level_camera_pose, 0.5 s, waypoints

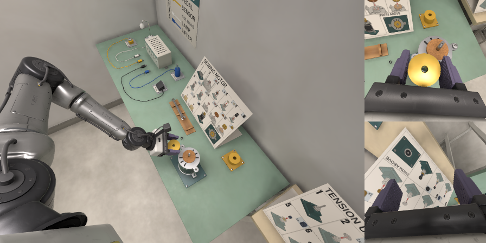R 479 623 -311, 12 98 13, -99 13 -2, 94. L -31 669 256, 82 57 8, 9 1 -100, 53. Base. Head 45 61. Camera 1732, 0 88 48, 100 0 0
R620656172512598513401513498094 L492667314582557508509501400053 B500500500 E500500

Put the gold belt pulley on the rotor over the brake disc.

L497662307582558501500501400043
